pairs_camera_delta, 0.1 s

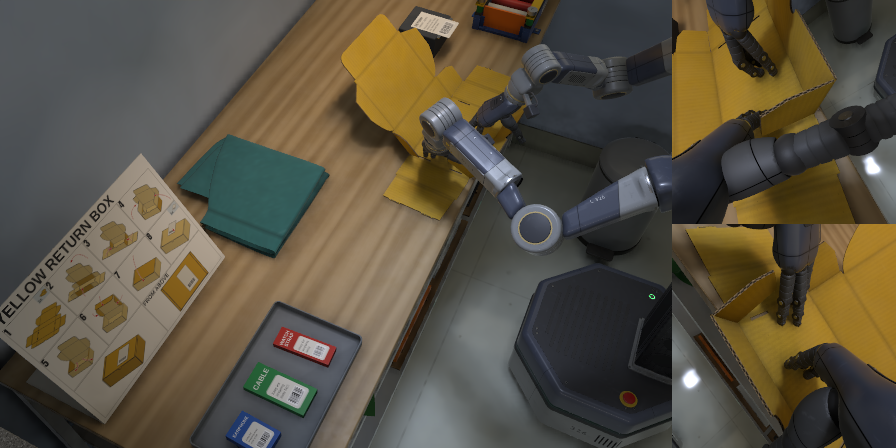R 394 -201 1630, 27 60 75, -96 8 29, 96, tips 15 -12 123, 21 104 125, -1 119 123, -13 106 122, -28 105 102. L 240 -100 1567, -12 82 57, -31 51 -80, 96, tips 122 -1 31, 27 -139 103, 4 -157 98, -17 -139 104, -33 -115 94. Base. Camera 2008, -1 -61 -79

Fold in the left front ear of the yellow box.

R: position x=+13 y=+20 z=+4 rotation rx=-1.1 ry=+1.2 rz=-5.9 thumb thumb_x=+0 thumb_y=+0 thumb_z=+0 index index_x=+0 index_y=+1 index_z=-1 middle middle_x=+10 middle_y=-10 middle_z=+4 ring ring_x=+0 ring_y=-1 ring_z=+0 little little_x=+0 little_y=+0 little_z=+0 | L: position x=+12 y=+23 z=-9 rotation rx=-3.0 ry=-0.9 rz=-1.2 thumb thumb_x=+0 thumb_y=+1 thumb_z=-1 index index_x=+6 index_y=+4 index_z=+3 middle middle_x=+12 middle_y=+13 middle_z=+13 ring ring_x=+6 ring_y=+5 ring_z=+4 | base forward=+0 left=+0 turn_left=+0.0
